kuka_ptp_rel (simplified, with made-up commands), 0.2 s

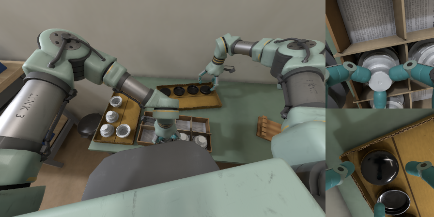R joints 92 43 -114 61 -102 85 49, 597 -403 71, 0 0 -100, -53 85 0, 80, tips 0 -48 147, 42 25 147, -42 24 146. L joints 98 -5 -118 117 -120 73 103, 317 -69 54, 5 -2 -100, 100 1 5, 27, tips 0 22 132, 18 -11 131, -19 -11 131. Torso joints 387. Base. Camera 98 -17 592, 57 -11 -81, -19 -98 0

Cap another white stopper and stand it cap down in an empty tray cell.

L: GRIP(35.8)
L: SET_thumb({thumb_x 0.0, thumb_y 5.4, thumb_z 0.3})
L: SET_index({index_x 4.9, index_y -2.6, index_z 0.2})
L: SET_middle({middle_x -4.6, middle_y -3.0, middle_z 0.2})
